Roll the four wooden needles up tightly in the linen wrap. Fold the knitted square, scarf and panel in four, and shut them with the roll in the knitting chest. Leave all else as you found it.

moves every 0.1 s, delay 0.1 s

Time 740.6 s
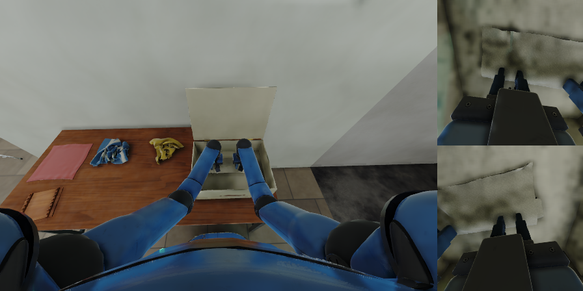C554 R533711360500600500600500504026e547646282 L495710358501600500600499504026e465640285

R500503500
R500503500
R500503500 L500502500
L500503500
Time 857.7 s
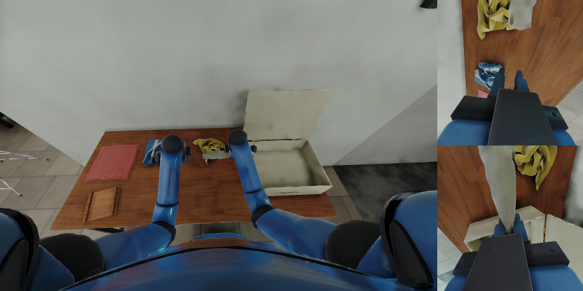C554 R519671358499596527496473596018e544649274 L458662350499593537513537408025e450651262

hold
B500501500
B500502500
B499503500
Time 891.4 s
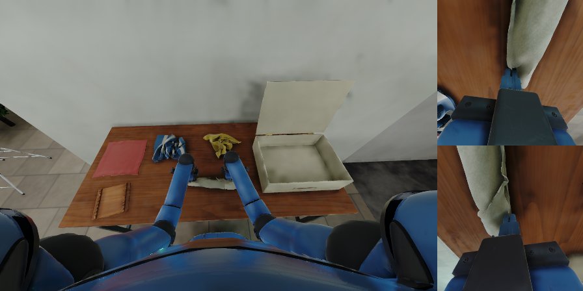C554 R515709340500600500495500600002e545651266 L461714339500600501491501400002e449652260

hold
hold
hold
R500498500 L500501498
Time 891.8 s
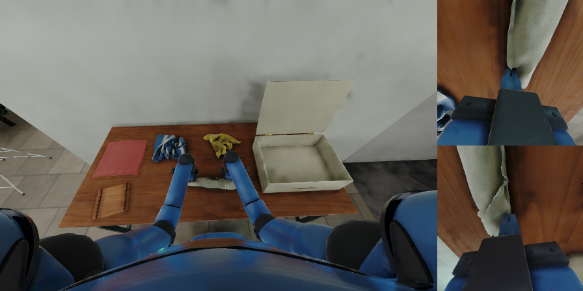C554 R515709340500600500495500600002e545651266 L461714339500600501491501400002e449652260

R500496499501500500500 L500498497501499500500
R500495498503500500500 L501495497502499500500
R501493497503500500500 L501491497502499500500
R501491496503500500500 L501488497503498500500
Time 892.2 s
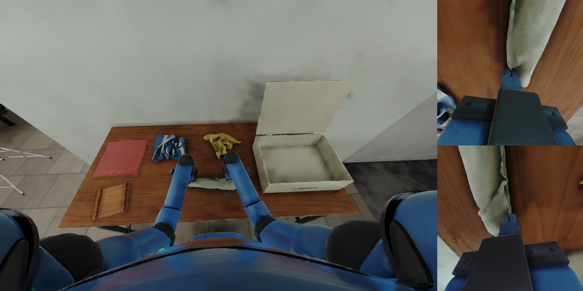C554 R516707339500600503495497600002e546652263 L461711338500600503493503400002e449652257

R501491495503500500500 L501488496503498500500
R501492494503500500500 L501489496503498500500
R501492494504500500500 L500489496504498500500
R501493494503500500500 L500489495504498500500
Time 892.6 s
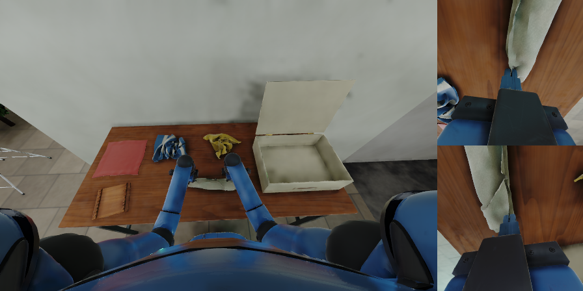C554 R516703337499600508495492600002e547653260 L461707337500600507495507400002e449653254

R501493494503500500500 L500489494503498500500
R501493494503500500500 L500489495503498500500
R500494495502500500500 L500491495502498500500
R500495496502500500500 L500493497502499500500
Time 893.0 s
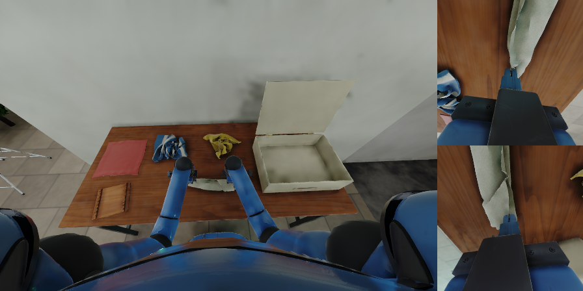C554 R516700335499599512495488599002e549654256 L461702334500599512499512401002e448654249

R501497497 L500495498502499500500
hold
R500499500
hold
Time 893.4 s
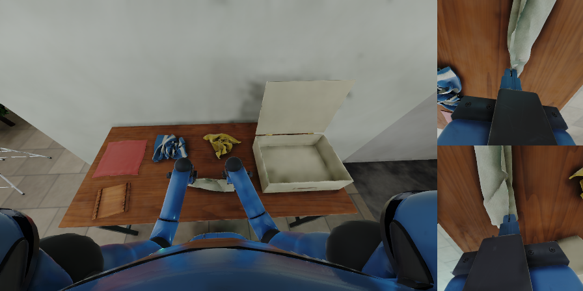C554 R517699334499599514495486599002e550654254 L461701334499599514500514401002e448654247

hold
hold
hold
hold
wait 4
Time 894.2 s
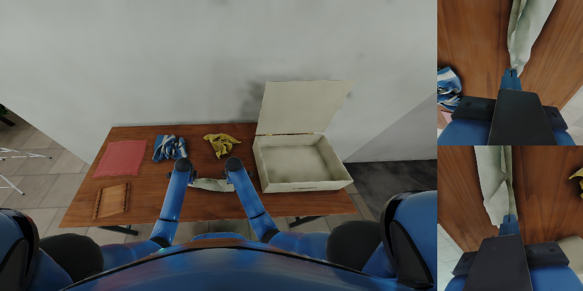C554 R517699334499599514495486599002e550654254 L461701334499599514500514401002e448654247

hold
hold
hold
hold
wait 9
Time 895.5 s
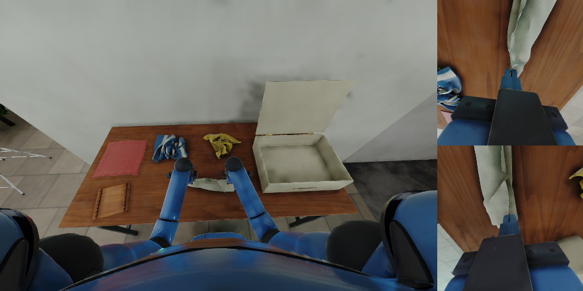C554 R517699334499599514495486599002e550654254 L461701334499599514500514401002e448654247

hold
hold
hold
hold
hold
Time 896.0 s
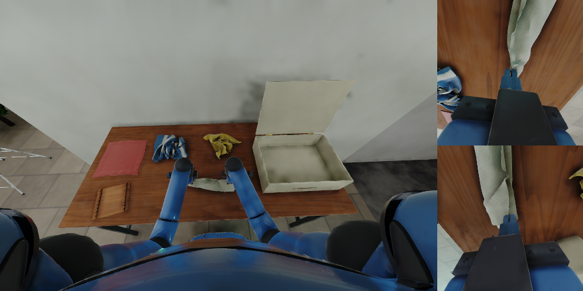C554 R517699334499599514495486599002e550654254 L461701334499599514500514401002e448654247

hold
L500501500
L500504501499501500500
L500506502498501500500
L500508503498501500500
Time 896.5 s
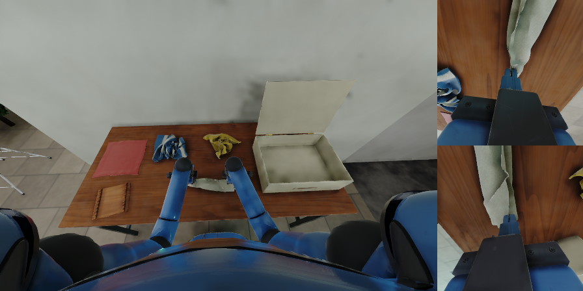C554 R517699334499599514495486599002e550654254 L461702334500599513499513401002e448654249

L500510503498501500500
L500511503498501500500
L500511503498502500500
L500511503497502500500
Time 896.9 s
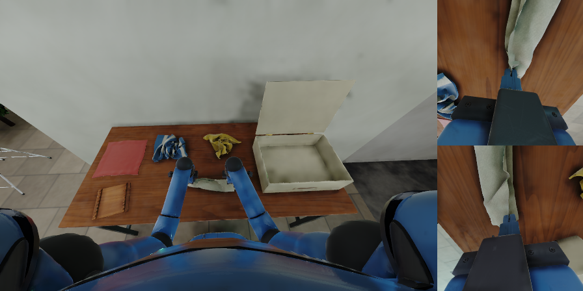C554 R517699334499599514495486599002e550654254 L461707335500600510497510400002e448654251

L500510503
L500508503498501500500
L500507502
L500505502499501500510
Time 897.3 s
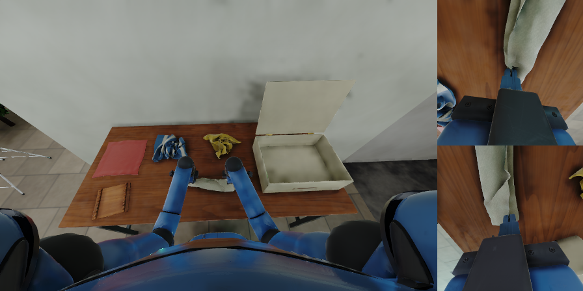C554 R517699334499599514495486599002e550654254 L461711337500600506495506400002e449653254

L500503501499501500507
L500501500500500500500
hold
hold
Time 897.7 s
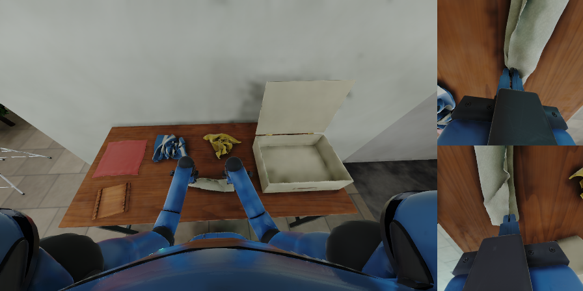C554 R517699334499599514495486599002e550654254 L461712337500600505495505400008e449653255

L500499500
hold
hold
hold
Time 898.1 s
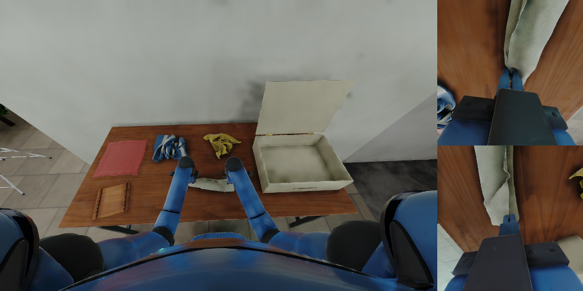C554 R517699334499599514495486599002e550654254 L461712337500600505495505400008e449653255

hold
hold
hold
hold
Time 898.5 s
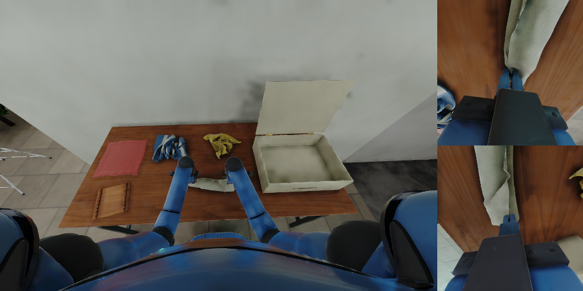C554 R517699334499599514495486599002e550654254 L461712337500600505495505400008e449653255

hold
hold
hold
hold
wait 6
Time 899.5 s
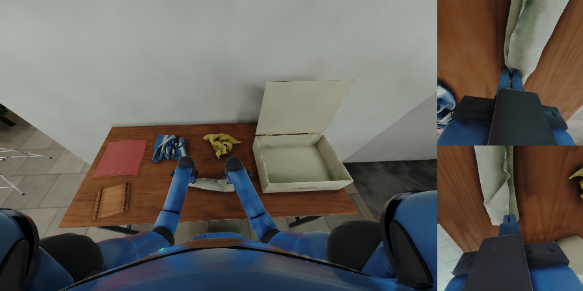C554 R517699334499599514495486599002e550654254 L461712337500600505495505400008e449653255

hold
hold
hold
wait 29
L500498499
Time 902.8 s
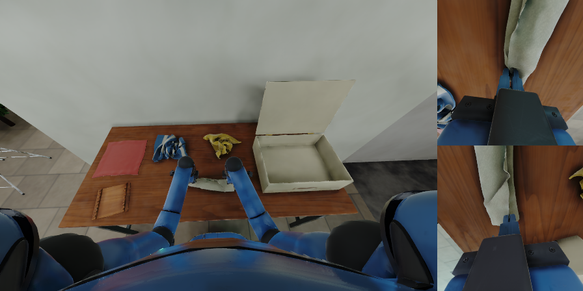C554 R517699334499599514495486599002e550654254 L461712337500600505495505400008e449653255

L500496499
L500496499
L500497498
hold
